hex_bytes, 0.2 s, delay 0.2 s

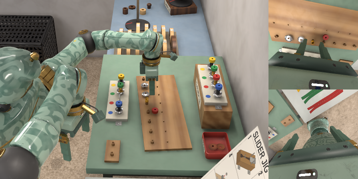R -157 783 780, 0 100 0, -32 0 -95, 110. L 75 925 1216, 4 100 -1, -2 -1 -100, 42. Base. Camera 1014, 0 61 79, 100 -1 0

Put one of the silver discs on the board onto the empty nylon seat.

8008008008008008000007C37778808017EC8019D1800800800
